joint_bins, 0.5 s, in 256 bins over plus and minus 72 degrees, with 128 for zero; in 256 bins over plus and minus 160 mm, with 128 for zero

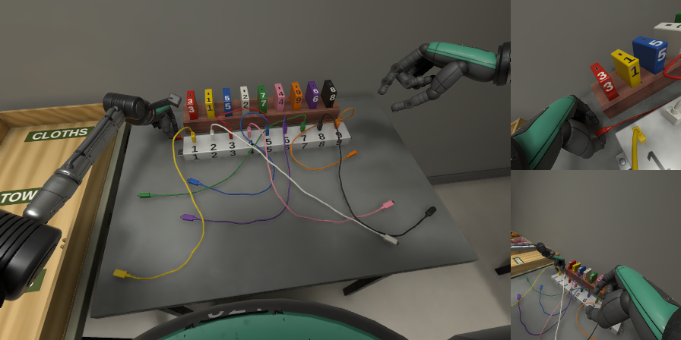R joints 71 101 -77 114 144 -39 -29, 419 -307 294, 4 58 -82, 91 32 27, 13, tips 15 27 124, 15 67 125, 6 44 74, -10 40 66, -21 39 60. L joints 45 18 -36 58 33 -51 21, 648 157 31, -2 -18 -98, -100 2 2, 11, tips 15 -28 124, 15 -66 125, 6 -43 74, -10 -40 66, -22 -39 60. Torso joints 329. Base. Head -8 52. Camera 95 -11 575, 57 -9 -82, -14 -99 1

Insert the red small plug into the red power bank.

128 128 128 128 128 128 128 34 128 128 128 128 128 128 128 128 128 128 128 128 128 128 128 128 126 128 124 129 131 126 5 128 125 127 129 132 127 128 128 128 128 128 128 128 128 128 128 128 128 128 128 128
